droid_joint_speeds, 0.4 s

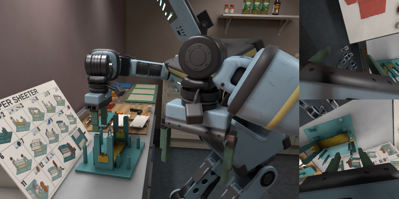R joints 125 4 -85 80 -85 97 -77, 501 46 179, 0 0 -100, 45 90 0, 55. L joints 150 89 -93 127 -72 112 -93, 329 419 239, 0 0 -100, 70 -71 0, 110. Torso joints 378. Base. Camera 506 747 471, -24 -93 -27, -97 24 3

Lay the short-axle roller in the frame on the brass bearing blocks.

[0.01, 0.57, 0.03, 0.37, 0.02, 0.06, 0.35, 0.50, 0.00, 0.00, 0.00, 0.00, 0.00, 0.00, 0.00, 0.00, 0.000, 0.000, 0.000, 0.000]
